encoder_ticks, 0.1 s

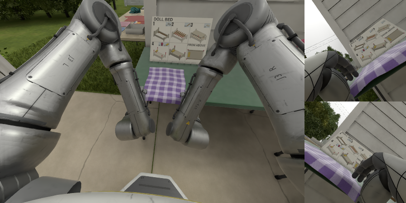R joints 110 18 -131 137 -160 115 -20, 535 -113 -5, 72 -1 -69, 69 -1 72, 59, tips 13 14 134, 25 89 135, 6 88 135, -12 89 131. L joints 108 20 -129 136 -164 115 -25, 539 99 -5, 72 -2 -69, -69 2 -72, 59, tips 12 -13 134, 25 -88 136, 7 -89 135, -11 -89 132. Torso joints 499. Base. Head 6 48. Camera 133 8 436, 66 7 -75, 11 -99 0
3296,2258,557,3601,224,3360,1822,59,13,14,134,25,89,135,6,88,135,-12,89,131,3282,2278,585,3598,187,3355,1768,59,12,-13,134,25,-88,136,7,-89,135,-11,-89,132,499,0,0,2048,2117,2594

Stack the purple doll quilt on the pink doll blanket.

3313,2197,517,3582,266,3366,1893,59,13,13,134,25,89,135,6,88,135,-12,89,131,3295,2237,552,3585,206,3365,1818,59,13,-13,134,25,-88,136,7,-89,135,-11,-89,131,501,0,0,2048,2117,2594
